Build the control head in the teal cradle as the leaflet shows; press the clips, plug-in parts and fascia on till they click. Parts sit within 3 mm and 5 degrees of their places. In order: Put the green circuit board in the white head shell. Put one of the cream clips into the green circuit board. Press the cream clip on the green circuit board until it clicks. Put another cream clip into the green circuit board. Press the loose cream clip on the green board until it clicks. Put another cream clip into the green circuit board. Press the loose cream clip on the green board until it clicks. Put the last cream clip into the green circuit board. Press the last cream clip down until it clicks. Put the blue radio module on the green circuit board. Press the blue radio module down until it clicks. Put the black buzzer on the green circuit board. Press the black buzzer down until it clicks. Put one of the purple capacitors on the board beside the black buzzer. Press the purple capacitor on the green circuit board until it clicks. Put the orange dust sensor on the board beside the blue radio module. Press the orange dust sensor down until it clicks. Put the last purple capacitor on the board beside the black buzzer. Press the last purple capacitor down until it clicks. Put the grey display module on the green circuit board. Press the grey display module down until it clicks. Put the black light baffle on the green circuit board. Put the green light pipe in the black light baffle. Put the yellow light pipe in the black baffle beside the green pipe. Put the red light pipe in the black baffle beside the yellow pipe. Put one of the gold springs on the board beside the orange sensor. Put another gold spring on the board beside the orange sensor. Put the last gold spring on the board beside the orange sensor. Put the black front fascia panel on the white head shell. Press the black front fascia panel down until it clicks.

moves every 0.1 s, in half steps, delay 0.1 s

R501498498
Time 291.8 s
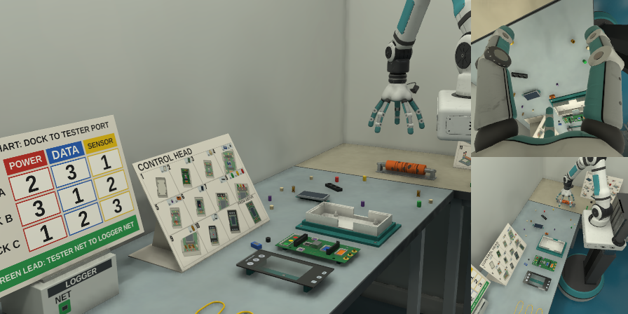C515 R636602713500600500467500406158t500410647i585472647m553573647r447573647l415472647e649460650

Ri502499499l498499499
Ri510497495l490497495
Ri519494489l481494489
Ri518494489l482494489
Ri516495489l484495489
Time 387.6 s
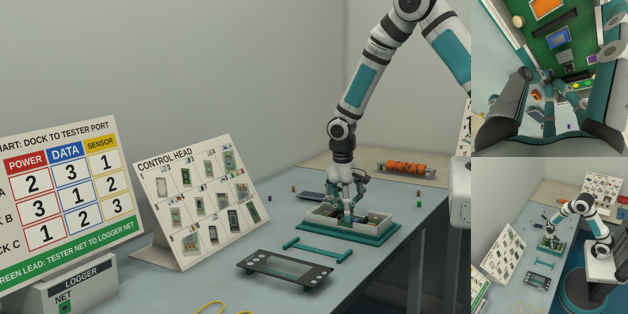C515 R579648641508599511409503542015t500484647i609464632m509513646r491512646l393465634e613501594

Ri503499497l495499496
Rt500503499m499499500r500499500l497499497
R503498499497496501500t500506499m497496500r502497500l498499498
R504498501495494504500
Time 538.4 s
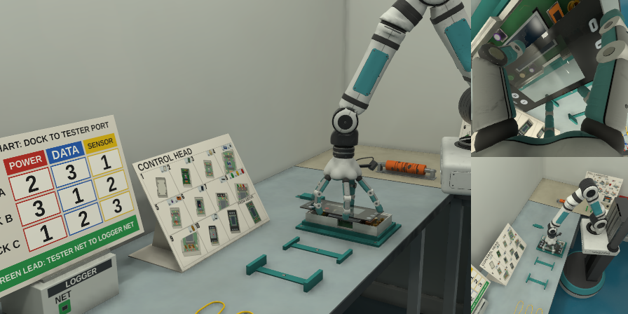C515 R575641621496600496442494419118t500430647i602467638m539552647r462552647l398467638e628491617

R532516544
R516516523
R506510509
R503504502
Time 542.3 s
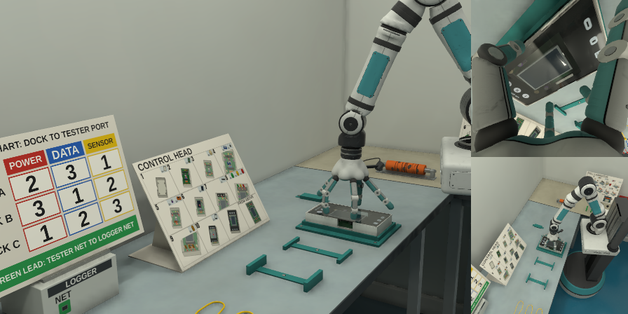C515 R579644627497600496441495419125t500429647i613464629m542557647r459557647l387463629e627491620

R502500504t500505500m497496500r502496500
R502502504503500500500t500508500m495494500r505494500
R502502504504500498500t500510500m494492500r506492500
R502502504505500496500t500508500m493491500r507491500
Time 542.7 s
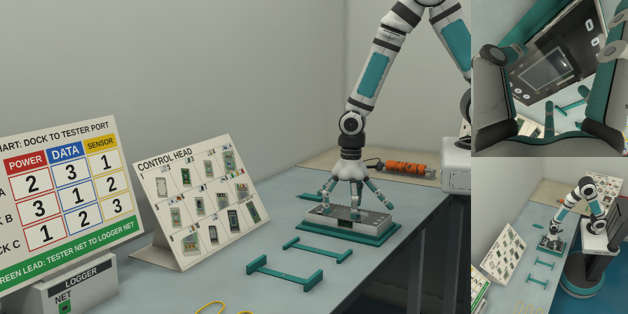C515 R579645628498600497442497419110t500437647i613464629m537551647r463551647l387463629e626492620

R501502506t500506500m493491500r507491500
R501502506504500498500t500504500m497496500r503496500
Rt500505500m497497500r503496500
R502500501t500504500
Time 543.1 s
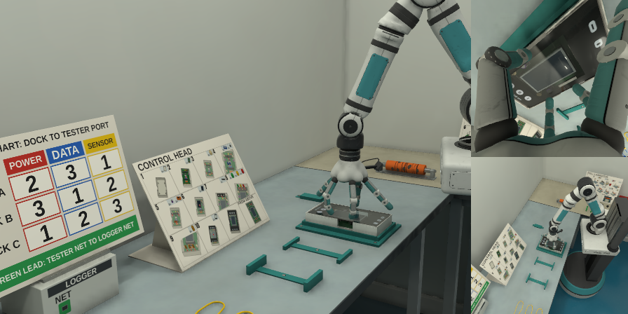C515 R579646629500600500442500419094t500444647i613464629m532544647r468544647l387463629e625492619

R502506501t500501500m499499500r501499500
R502514501t500502500i498500501m498497500r502498500l503501503
R502520501i500499500m500499500r501499500l500500501
R504524501t500503500i499500501m499498500r501498500l502501502
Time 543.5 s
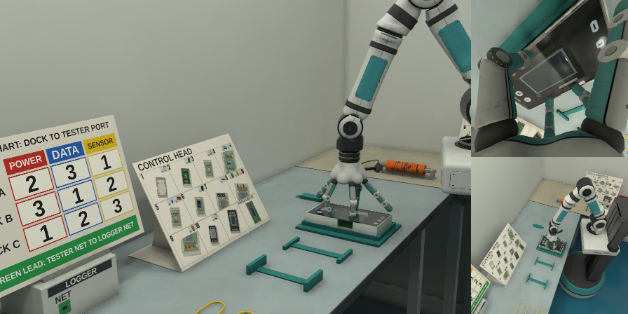C515 R579647628499600500441500419090t500445647i611464630m531542646r470542647l388464630e624493620

R504524501i497501503l503501502
Ri497501503
hold
hold
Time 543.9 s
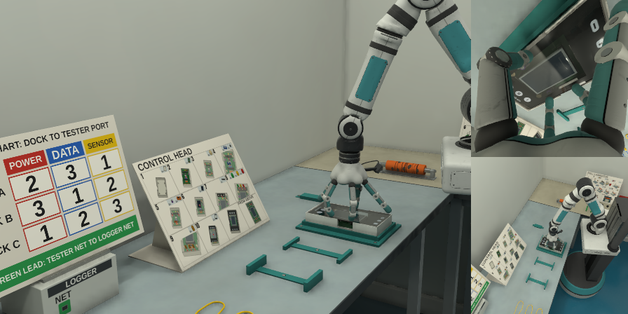C515 R579647628499600500441500419090t500445646i609464632m531542646r470542646l395466636e623493620

R504500501t500503500m499499501r501499500l498499498
R503476502500500500500t500499500i501500499m501503501r498503500l494498495
R510454510t500493500i503499497m504506500r496507500
R527440521t500492500m505507500r494508500
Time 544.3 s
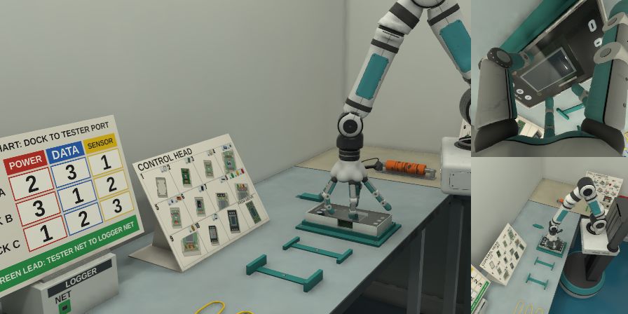C515 R580643629499600500441500419094t500445647i609464633m532544646r468544646l392465634e629491619

R551428543l496499496
R572420565i504499496l497499497
R594424582l497499497
R604436592
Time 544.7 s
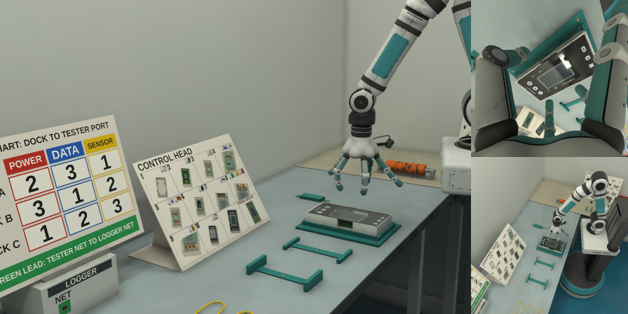C515 R594626642498600500441499419106t500439647i610464632m535549646r464549646l390464632e652483617

R596456586
R577472571501500496500l497499497
R544486542
hold
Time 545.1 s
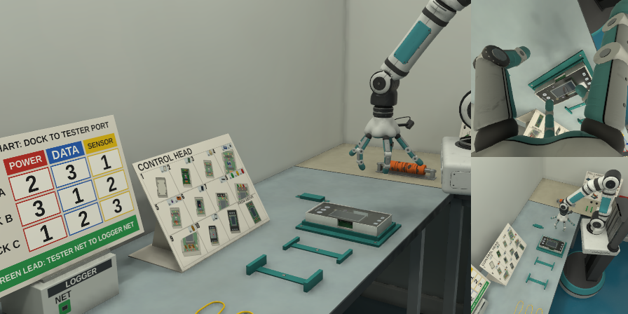C515 R611620656499600499441499419106t500439647i610464632m536549646r464550646l389464631e664482614

hold
hold
hold
R502500501
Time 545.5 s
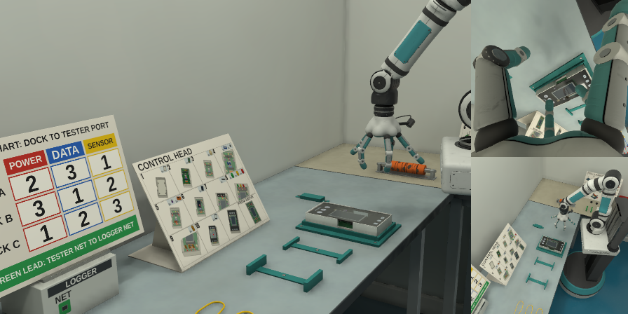C515 R610620657500600500441500419106t500439647i610464632m536549646r464550646l388464630e663482614

hold
hold
hold
hold
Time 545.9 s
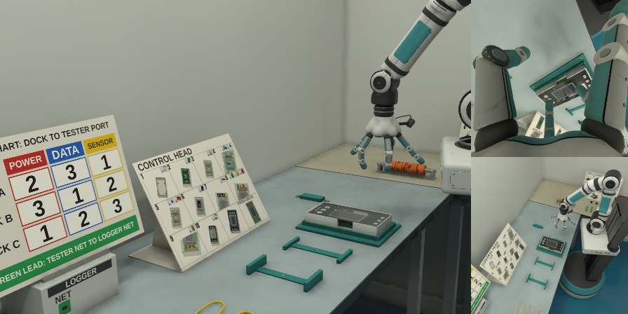C515 R611620657500600500441500419106t500439647i610464632m536549646r464550646l388464630e663482614

hold
hold
hold
hold
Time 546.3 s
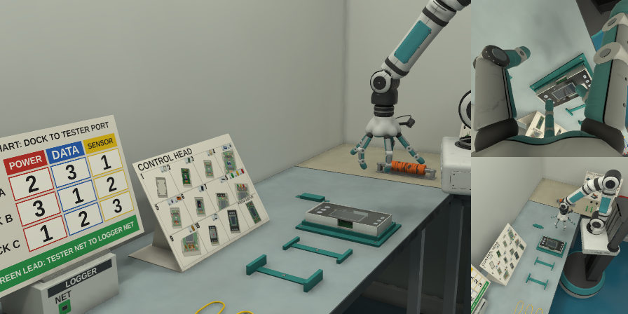C515 R611620657500600500441500419106t500439647i610464632m536549646r464550646l388464630e663482614

done
